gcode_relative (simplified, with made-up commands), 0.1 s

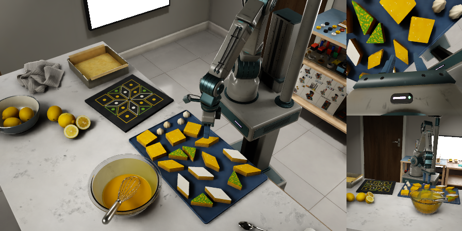R 392 193 72, 0 0 -100, -60 -80 0, 51. Base. Camera 975 954 1004, -36 -65 -67, -87 49 1

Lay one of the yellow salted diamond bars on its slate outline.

G91 G1 X0.3 Y0.1 Z-0.8
